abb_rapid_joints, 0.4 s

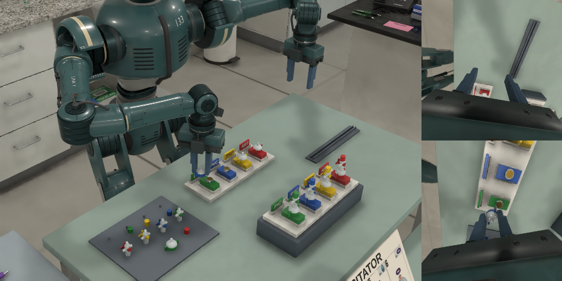R joints 82 27 -87 106 -96 92 -51, 412 -66 77, -1 -1 -100, 78 62 -1, 25. L joints 125 81 -111 124 -78 98 -36, 340 344 187, 1 -1 -100, 98 19 0, 60. Torso joints 421. Base. Camera 1382 -754 946, -67 50 -55, 59 81 1
T_ROB_R: MoveAbsJ [82.2,27.4,-86.6,105.8,-96.4,92.1,-50.5], vmax, fine, tool0;
T_ROB_R: g_MoveTo 24.7;
T_ROB_L: MoveAbsJ [125.3,81.2,-111.5,124.1,-78.0,97.7,-36.3], vmax, fine, tool0;
T_ROB_L: g_MoveTo 60.4;
Set_torso [421.0];
Set_base [0.0,0.0,0.0];

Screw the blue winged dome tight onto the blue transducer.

T_ROB_R: MoveAbsJ [82.5,13.7,-87.3,97.2,-97.4,91.7,-53.7], vmax, fine, tool0;
T_ROB_R: g_MoveTo 15.4;
T_ROB_L: MoveAbsJ [125.3,81.2,-111.4,124.2,-77.9,97.7,-36.2], vmax, fine, tool0;
Set_base [-0.2,0.1,0.0];
